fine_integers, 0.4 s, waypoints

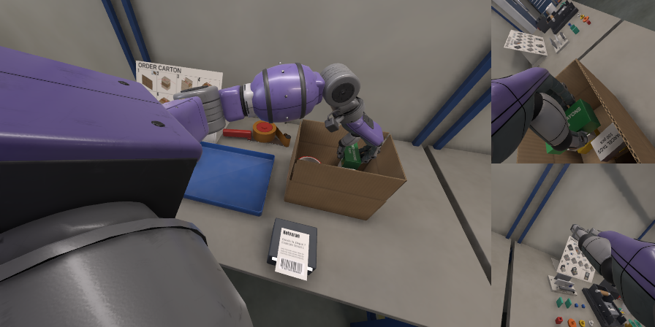R 467 -369 331, 49 8 -87, 85 15 50, 30, tips 55 104 74, 26 144 97, 4 153 102, -18 147 95. L 528 161 218, 11 8 -99, -58 82 0, 35, tips 15 -20 125, 21 -70 125, 4 -70 125, -12 -70 122. Base. Head 51 48. Camera 68 61 601, 42 52 -75, 77 -63 0
46727,-36928,33111,17735,21004,5629,2979,5517,10370,7430,2640,14360,9667,437,15338,10218,-1781,14701,9530,52782,16121,21810,-9139,28712,587,3546,1493,-1973,12454,2133,-7021,12546,388,-7017,12520,-1250,-6954,12188,0,0,0,8860,8407

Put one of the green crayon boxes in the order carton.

46686,-36944,33135,17762,20991,5622,2937,5544,10407,7418,2636,14358,9670,430,15297,10280,-1780,14709,9549,52727,16152,13700,-9142,28691,582,2068,1380,-3378,12165,2112,-6386,12422,404,-6676,12359,-1255,-6705,12156,15,-27,3,8850,8403
